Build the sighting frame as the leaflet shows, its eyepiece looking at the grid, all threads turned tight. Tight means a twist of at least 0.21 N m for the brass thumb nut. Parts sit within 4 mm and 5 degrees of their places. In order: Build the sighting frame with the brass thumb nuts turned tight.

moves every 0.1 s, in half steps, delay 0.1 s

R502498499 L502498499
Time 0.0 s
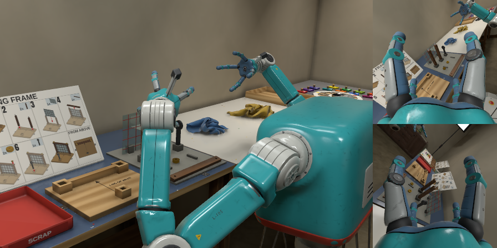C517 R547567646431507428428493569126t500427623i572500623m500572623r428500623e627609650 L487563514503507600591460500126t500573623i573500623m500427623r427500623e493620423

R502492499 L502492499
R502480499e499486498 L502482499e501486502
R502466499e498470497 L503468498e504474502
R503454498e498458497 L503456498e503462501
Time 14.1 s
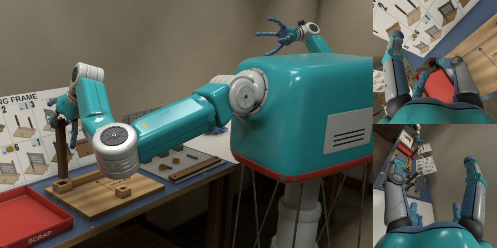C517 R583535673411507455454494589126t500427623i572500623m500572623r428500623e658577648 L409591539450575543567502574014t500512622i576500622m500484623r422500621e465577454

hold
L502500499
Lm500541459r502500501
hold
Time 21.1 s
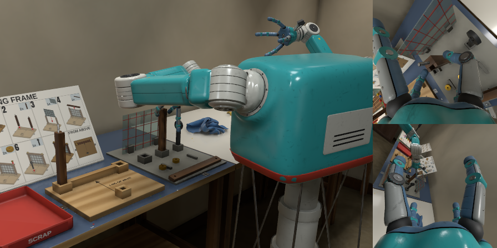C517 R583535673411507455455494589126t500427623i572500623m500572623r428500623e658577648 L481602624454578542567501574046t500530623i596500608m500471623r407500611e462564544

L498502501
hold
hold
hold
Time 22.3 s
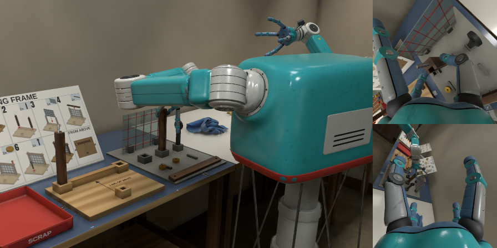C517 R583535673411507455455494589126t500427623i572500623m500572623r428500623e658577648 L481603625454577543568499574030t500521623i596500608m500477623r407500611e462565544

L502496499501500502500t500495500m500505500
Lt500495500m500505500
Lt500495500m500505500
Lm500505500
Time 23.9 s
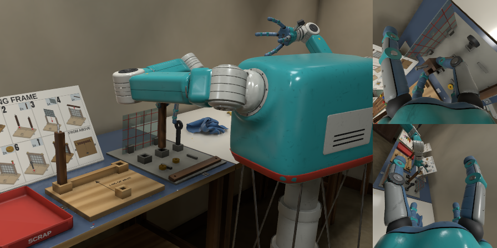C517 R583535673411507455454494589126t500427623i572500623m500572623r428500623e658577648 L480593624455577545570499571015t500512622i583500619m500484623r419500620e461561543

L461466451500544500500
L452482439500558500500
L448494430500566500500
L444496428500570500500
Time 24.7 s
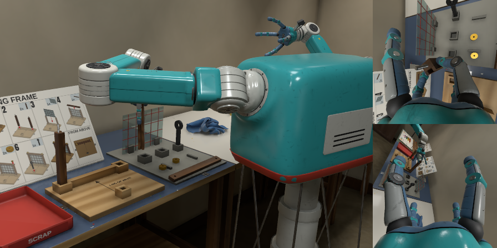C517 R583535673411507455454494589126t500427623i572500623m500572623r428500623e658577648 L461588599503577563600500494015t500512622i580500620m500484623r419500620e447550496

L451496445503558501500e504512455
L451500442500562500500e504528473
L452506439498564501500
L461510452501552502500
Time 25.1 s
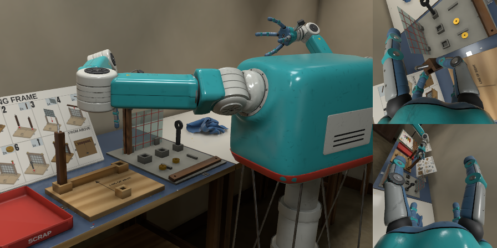C517 R583535673411507455454494589126t500427623i572500623m500572623r428500623e658577648 L449588585533577554585501447015t500512622i580500620m500484623r419500620e448552485

L475514466502536499500
L488514481500520500500
L496512493
hold
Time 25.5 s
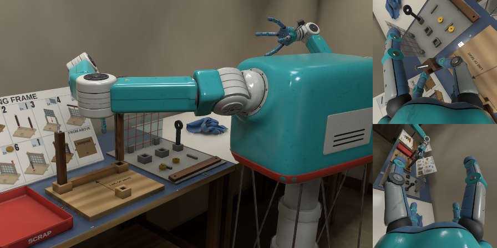C517 R583535673411507455455494589126t500427623i572500623m500572623r428500623e658577648 L446591580542577548574501433015t500512622i580500620m500484623r419500620e448555486

hold
L502498499500502500500
hold
hold
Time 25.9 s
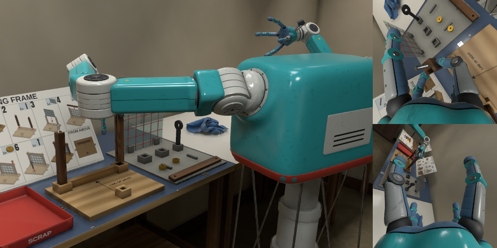C517 R583535673411507455455494589126t500427623i572500623m500572623r428500623e658577648 L446592580543577548574501432015t500512622i580500620m500484623r419500620e448555486

hold
hold
L501498497501498502500
L502502499
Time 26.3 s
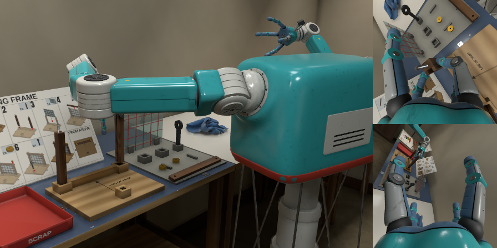C517 R583535673411507455455494589126t500427623i572500623m500572623r428500623e658577648 L446592580543577548574501432015t500512622i580500620m500484623r419500620e448555486

L502506499501498502500t500471476i499500500m500542458
L502508499
L502508499
L502508499i497500501
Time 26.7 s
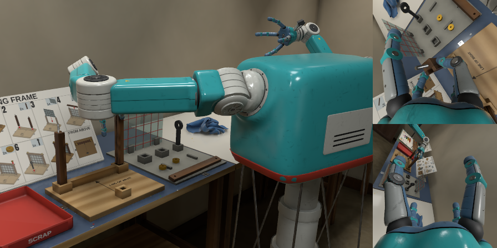C517 R583535673411507455455494589126t500427623i572500623m500572623r428500623e658577648 L446594580541577549575502433015t500512622i579500620m500484623r419500620e448556486

L502508499
L501508497
L501508497
L502508499
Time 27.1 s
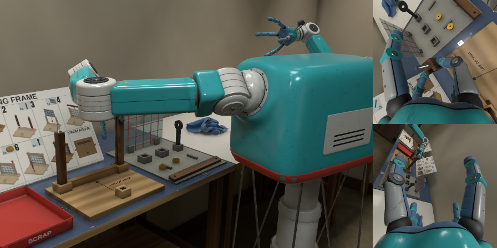C517 R583535673411507455455494589126t500427623i572500623m500572623r428500623e658577648 L446596580541577548575502433015t500512622i576500621m500484623r419500620e448557486

L500508500
L499508498
L501506497
L501506497
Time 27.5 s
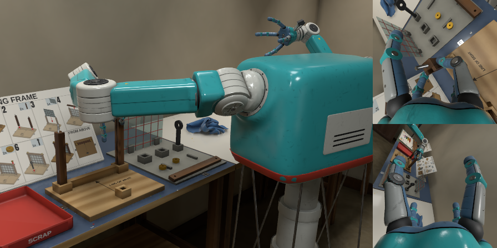C517 R583535673411507455455494589126t500427623i572500623m500572623r428500623e658577648 L446599580541577549575502433015t500512622i576500621m500484623r419500620e449558486

L502508499
L502508499
L501506497
L501502497
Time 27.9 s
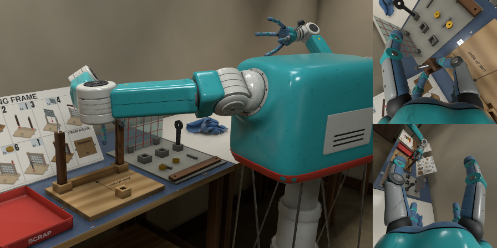C517 R583535673411507455455494589126t500427623i572500623m500572623r428500623e658577648 L446601580541577549575502433015t500512622i576500621m500484623r419500620e449559486

hold
hold
Lt500475482i499500501m500541462
Lt500481487m500538468r497500498
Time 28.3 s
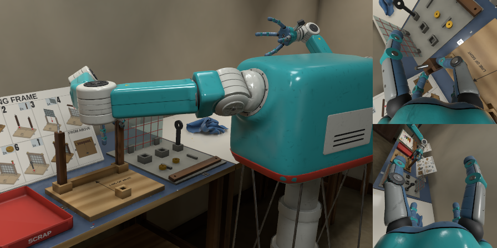C517 R583535673411507455455494589126t500427623i572500623m500572623r428500623e658577648 L446601580541577549575502433015t500512622i576500621m500484623r419500620e449559486

Lt500499500i498500501m500515493r501500500
Lt500532507i497500501m500478505r502500501
L500502500t500551503m500446502r506500502
Lt500550499m500449503r504500501
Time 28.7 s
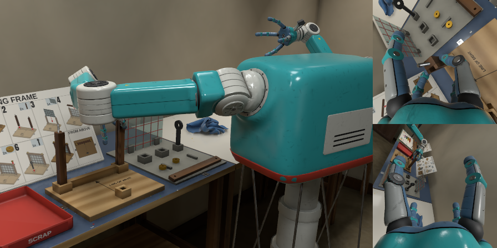C517 R583535673411507455455494589126t500427623i572500623m500572623r428500623e658577648 L446601580541577548575502433038t500530628i574500623m500478625r424500623e449559486

L502496499t500528495m500464496r501500499
Lt500514495m500482495r498500498
Lt500507497
Lr496500497
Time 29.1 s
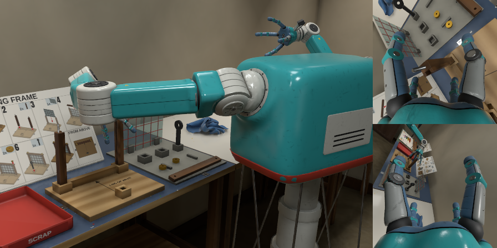C517 R583535673411507455454494589126t500427623i572500623m500572623r428500623e658577648 L446601580541577549575502433126t500571624i573500623m500431624r430500626e449559486

Lt500501499r496500497
Lt500499500r496500497
Lr496500497
Lr496500497
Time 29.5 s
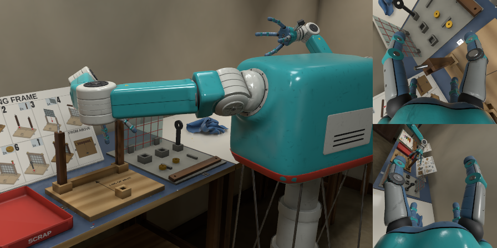C517 R583535673411507455454494589126t500427623i572500623m500572623r428500623e658577648 L446602580541577549575502433126t500573623i573500623m500428623r430500626e449559486

Lr496500497
Lr496500497
Lr496500497
Lr496500497
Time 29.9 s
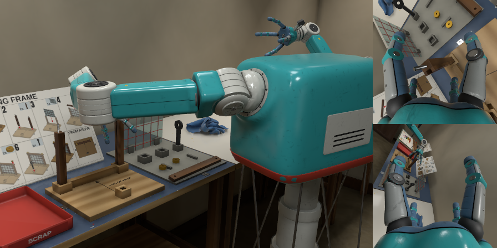C517 R583535673411507455454494589126t500427623i572500623m500572623r428500623e658577648 L446601580541577549575502433126t500572623i573500623m500428623r430500626e449559486

Lr496500497
Lr496500497
Lr496500497
Lr496500497
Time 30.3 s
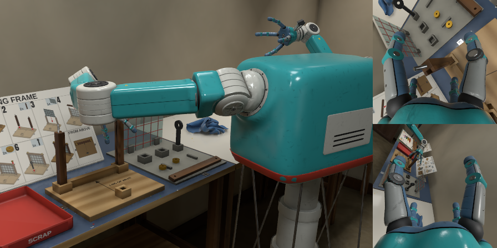C517 R583535673411507455454494589126t500427623i572500623m500572623r428500623e658577648 L446601580541577549575502433126t500572623i573500623m500428623r431500626e449559486

Lr496500497
L501492497t500492500i492500500m500507500r504500497
L500478496t500487500i487500500m500512500r509500497
L497456495500498500500t500488500i488500500m500511500r508500497
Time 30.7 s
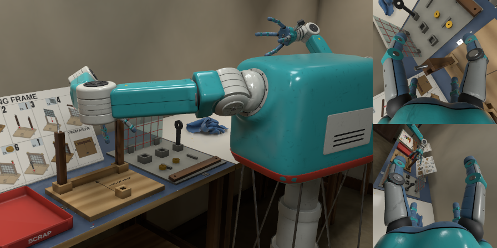C517 R583535673411507455454494589126t500427623i572500623m500572623r428500623e658577648 L446601580541577548575502433122t500568623i568500623m500432624r434500626e449559486

L495432496498496496500t500492500i489500500m500510500r505500498
L497416506494488492500t500494500i488500500m500510500r509500499
L500410522484472483500t500495500i488500500m500511500r511500500
L505414545475456475500t500495500i488500500m500510500r511500500
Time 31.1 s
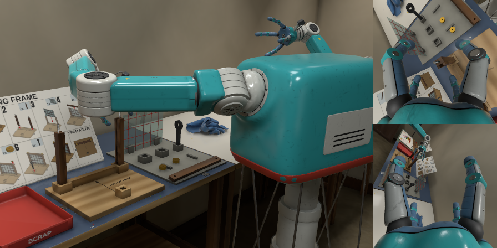C517 R583535673411507455455494589126t500427623i572500623m500572623r428500623e658577648 L445586581541577549579496439097t500556623i553500623m500446624r445500623e448554486

L513426568466440466500t500494500i488500500m500511500r511500500
L517442584460430458500t500493500i488500500m500511500r511500500
L519462592459424456500t500492500i488500500m500511500r512500500
L521484595459420456500t500492500i488500500m500512500r512500500
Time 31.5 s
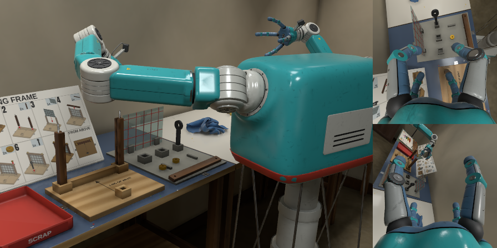C517 R583535673411507455455494589126t500427623i572500623m500572623r428500623e658577648 L448572596541578547591462485076t500548623i539500623m500458624r458500623e447549501

L520508594459420456500t500491500i488500500m500513500r512500500e513490588
L520534589459420456500t500488500i495500500m500511500r511500500
L517556584459420456500t500488500i495500500r506500500
L516570577462420457500t500488500r505500500
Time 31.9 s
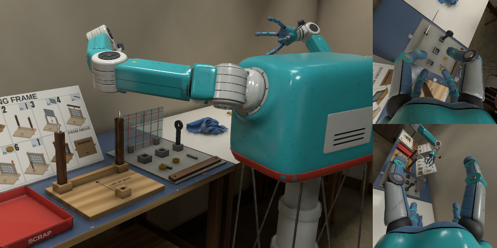C517 R584535673411507455455494589126t500427623i572500623m500572623r428500623e658576648 L452576617539580546563440550051t500536623i528500623m500472624r471500624e450547521

L515574571462420459500t500492498i486500496m500513496r513500496
L516576564464428462500t500497500i499500500m500501500r502500500
L518570556471442470500t500498500m500498500r499500500
L520562546480458479500m500495501
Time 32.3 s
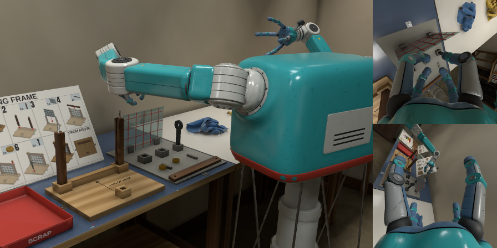C517 R583535673411507455455494589126t500427623i572500623m500572623r428500623e658577648 L455593632539580545506449586035t500527623i522500622m500478623r478500622e456552537

L520552537489474488500
L519546528495488494500
L518538522
L516528517
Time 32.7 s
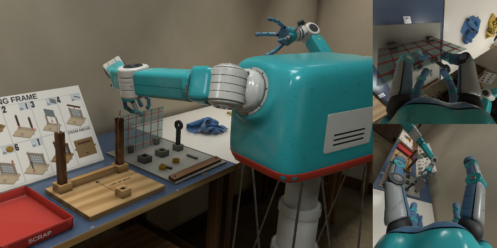C517 R583535673411507455455494589126t500427623i572500623m500572623r428500623e658577648 L459605640539581545487457589038t500526623i525500623m500474623r475500623e463558547

L512518510
L506510503
hold
hold
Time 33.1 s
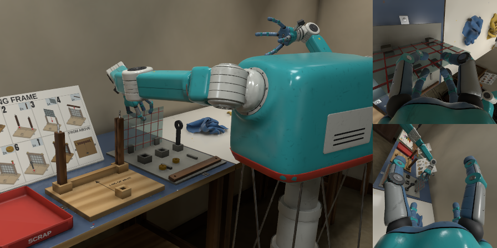C517 R583535673411507455455494589126t500427623i572500623m500572623r428500623e658577648 L461609642538581545488456589038t500526623i525500623m500474623r475500623e466560551

hold
hold
hold
Lt500495500i495500500m500505500r505500500
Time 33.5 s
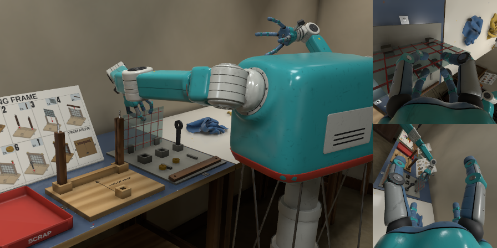C517 R583535673411507455455494589126t500427623i572500623m500572623r428500623e658577648 L461609642538581545488456589038t500526623i525500623m500474623r475500623e466561551

hold
Lt500495500i494500500m500505500r505500500
Lt500495500i494500500m500505500r505500500
Lt500495500i494500500m500505500r505500500
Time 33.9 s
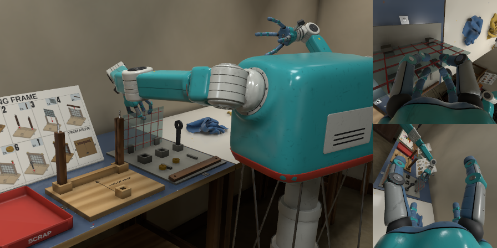C517 R583535673411507455454494589126t500427623i572500623m500572623r428500623e658577648 L461609642538581545488456589028t500520623i520500623m500479623r479500623e466561551

Lt500495500i494500500m500505500r505500500
Lt500495500i494500500m500506500r505500500
Lt500495500i494500500m500506500r505500500
Lt500495500i494500500m500506500r505500500
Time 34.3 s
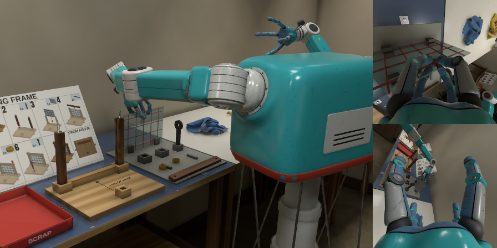C517 R583535673411507455454494589126t500427623i572500623m500572623r428500623e658577648 L461609642538581545488456589015t500514623i514500624m500485624r485500623e466560551

Lt500495500i494500500m500506500r505500500
Lt500495500i493500499m500506500r506500500
Lt500495500i497500499m500502499r506500500
Lt500495497i490500494m500510494r509500495
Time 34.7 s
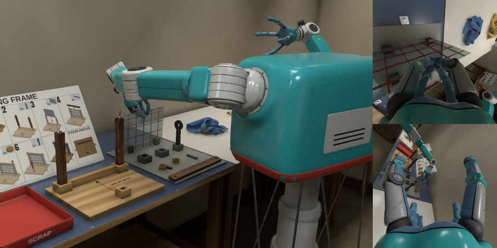C517 R583535673411507455454494589126t500427623i572500623m500572623r428500623e658577648 L461609642538581545488456589006t500509624i509500625m500490625r490500625e466560550

Lt500482487i472500479m500528479r526500480
Lt500472475i461500460m500539461r538500461
Lt500470472i459500453m500540456r539500456
Lr538500457
Lt500472474
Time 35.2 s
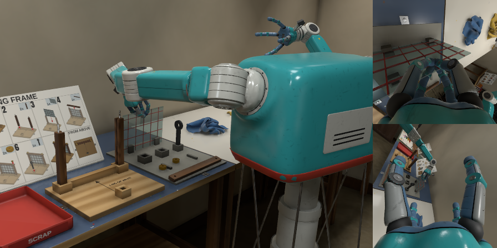C517 R583535673411507455454494589126t500427623i572500623m500572623r428500623e658577648 L461609642538581545488456589000t500506622i507500623m500492622r492500622e466561551

Li460500454
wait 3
L502486499
L501474497
L500456496
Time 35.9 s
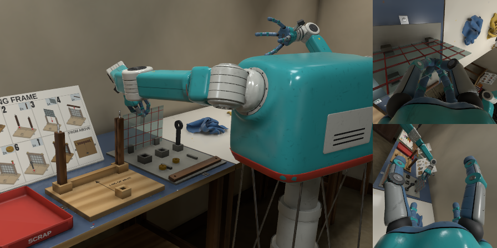C517 R583535673411507455454494589126t500427623i572500623m500572623r428500623e658577648 L461608642538581545488456589000t500506622i507500623m500492622r492500622e466560551

L499438494
L492420484
L485412472
L478408455
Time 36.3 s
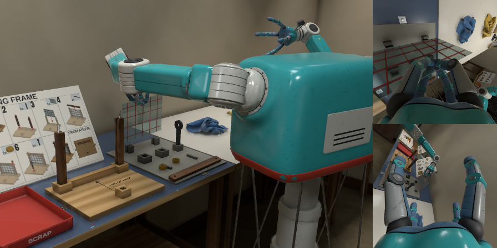C517 R583535673411507455454494589126t500427623i572500623m500572623r428500623e658577648 L460594640538581545488456589000t500506622i507500623m500492622r493500622e463554548

L472406442
L468404435499500498500
L466406432
L465408430497502499500
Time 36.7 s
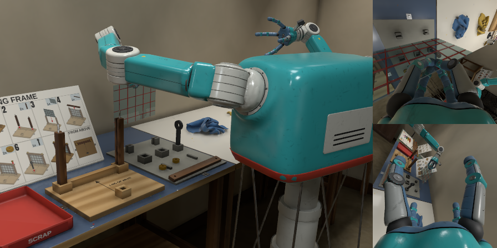C517 R583535673411507455454494589126t500427623i572500623m500572623r428500623e658577648 L453574628538581545487457589000t500506621i507500623m500492622r493500622e456545537

L465412426
L465416421
L462424414
L461434408499500498500
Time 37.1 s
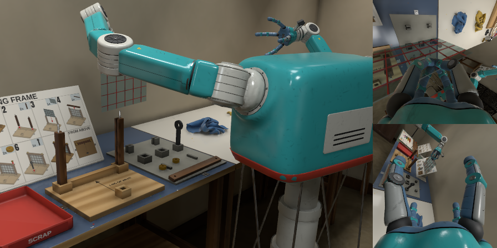C517 R583535673411507455454494589126t500427623i572500623m500572623r428500623e658577648 L445556611539581544488458590000t500506621i507500623m500492622r493500622e453536526

L462444402
L464460397
L461474392497502499500
L462486389
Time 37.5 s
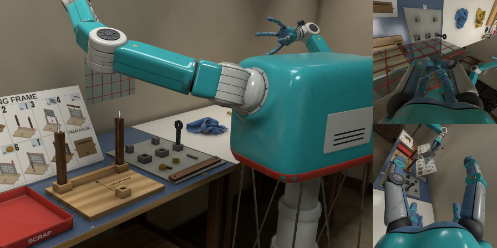C517 R583535673411507455454494589126t500427623i572500623m500572623r428500623e658577648 L437546590539581543488458590000t500506621i507500623m500492622r493500622e450532511

L465496390
L469504399
L473508410499500498500
L481514438
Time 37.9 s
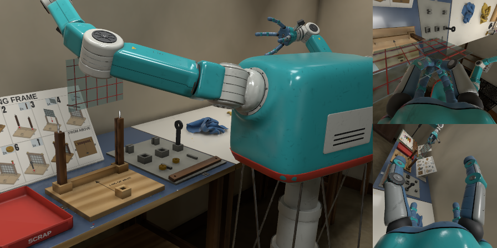C517 R583535673411507455454494589126t500427623i572500623m500572623r428500623e658577648 L429547565540581542488459590000t500506621i507500623m500492622r493500622e450531490

L488516461
L494514480
L498508492
L502504499
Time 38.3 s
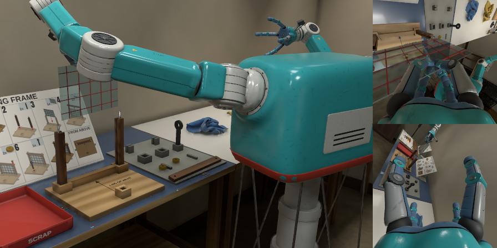C517 R583535673411507455454494589126t500427623i572500623m500572623r428500623e658577648 L427550560540581542488459590000t500506621i507500623m500492622r493500622e451532486

hold
hold
Lt501473475m501539457
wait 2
L499498498498502501500t501473475m501539457r538499457
L499500498t501473476m501539457r538499457
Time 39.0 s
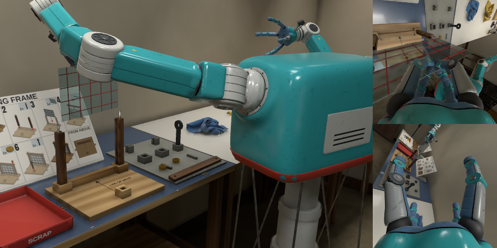C517 R583535673411507455455494589126t500427623i572500623m500572623r428500623e658577648 L427551560540581542488459590000t500506621i507500623m500492622r493500622e451532486

L500502500497502499500t501473476m501539457r538499457
L502502499496504500500t501473476m501539457r538499457
L502502499t501473476m501539457r538499457
L502502499498502501500t501473476m501539457r538499457
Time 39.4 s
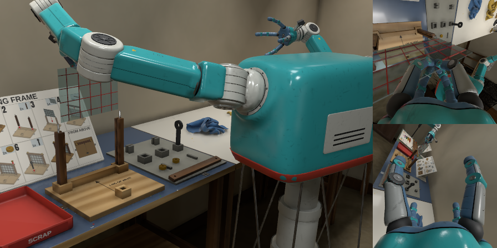C517 R583535673411507455455494589126t500427623i572500623m500572623r428500623e658577648 L427552560541582539490462592000t500506621i507500623m500492622r493500622e450532488

Lt501473476m501539457r538499457
Lt501473475i460499453m501539457
Lt501473475i460499453m501539457
Lt501473475i460499453m502539457
Lt501473476m502539457r538499457
Lt501473476m502539457r538499457
Lt501473476i460499453m502539457r538499456
Lt501473476i459499453m502539457r538499456
L501496497t501473476i459499453m502539457r538499456
L498494496t501473476i459499453m502539457r538499456
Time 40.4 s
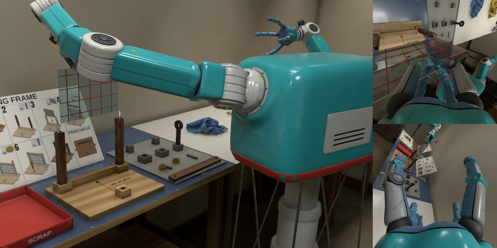C517 R583535673411507455454494589126t500427623i572500623m500572623r428500623e658577648 L427553560541583538491462592000t500506621i507500623m500492622r493500622e450533488

L497492495504500498500t501473476i459499453m502539457r538499457
L497502495505500497500t501473476i459499453m502539457r538499457
L496514493504500495500t501473476i459499453m502539457r538499457
L499520494t501473476i459499453m502539457r538499456
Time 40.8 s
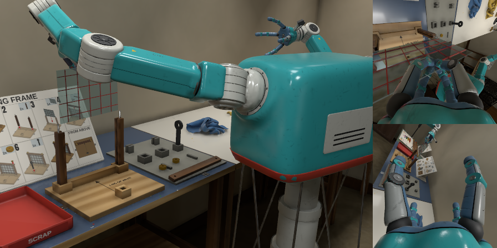C517 R583535673411507455454494589126t500427623i572500623m500572623r428500623e658577648 L426553559542581540490460591000t500506621i507500623m500492622r493500622e450533487

L500520496502500499500t501473476i459499453m502539457r538499457
L501516497t501473476i459499453m502539457r538499457
L501510497t501473476i459499453m502539457r538499457e501496497
L498508496t501473476i459499453m502539457r538499457
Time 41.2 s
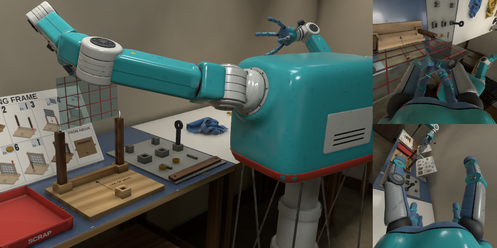C517 R583535673411507455454494589126t500427623i572500623m500572623r428500623e658577648 L426558559543580541490460591000t500506621i507500623m500492622r493500622e450534486

L497504495t501473476i459499453m502539457r538499457
L500504496t501473476i459499453m502539457r538499457
L501506497498500501500t501473476i459499453m502539457r538499457
L504508500496500502500t501473476i459499453m502539457r538499457
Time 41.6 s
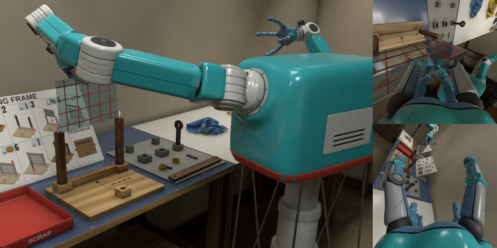C517 R583535673411507455454494589126t500427623i572500623m500572623r428500623e658577648 L426560558543580541490460591000t500506621i507500623m500492622r493500622e450534485

L506508503497500504500t501473476i459499453m502539457r538499457
L507508505497500504500t501473477i459499453m502539457r538499457
L507508505497500504500t501473477i459499453m502539457r538499457
L505506502t501473477i459499453m502539457r538499457
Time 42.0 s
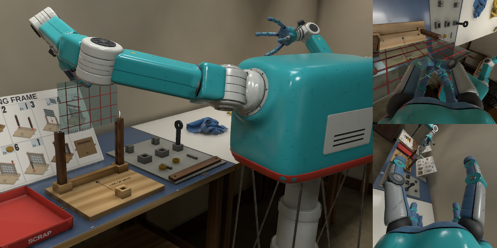C517 R583535673411507455455494589126t500427623i572500623m500572623r428500623e658577648 L427562559541582539491462592000t500506621i507500623m500492622r493500622e450534485

L502500499498500501500t501473477i459499453m502539457r538499457
Lt501473477i459499453m502539457r538499457
Lt501473477i459499453m502539457r538499457
Lt501473477i459499453m502539457r538499457
Lt501473477i459499453m502539457r538499457
L502498499t501473477i459499453m502539457r538499457
L502504499t501473477i459499453m502539457r538499457
